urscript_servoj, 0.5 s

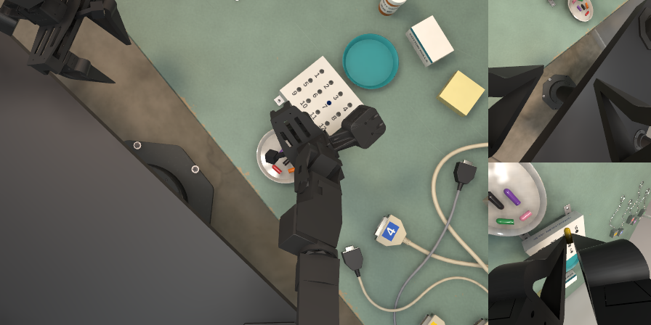R joints 35 7 122 25 16 24, 413 -196 93, 41 43 -81, 8 86 50, 8. L joints 56 2 111 26 36 161, 273 62 182, 9 -60 -80, -86 -45 23, 66. Camera 258 -217 877, 5 5 -100, 69 -72 0
servoj([0.6089, 0.1303, 2.1377, 0.4371, 0.2747, 0.4208]) # right
rq_move(224) # right
servoj([0.9757, 0.0294, 1.9300, 0.4504, 0.6296, 2.8061]) # left
rq_move(0) # left

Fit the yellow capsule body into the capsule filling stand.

servoj([0.6563, 0.1288, 2.2296, 0.3230, -0.0610, 0.3177]) # right
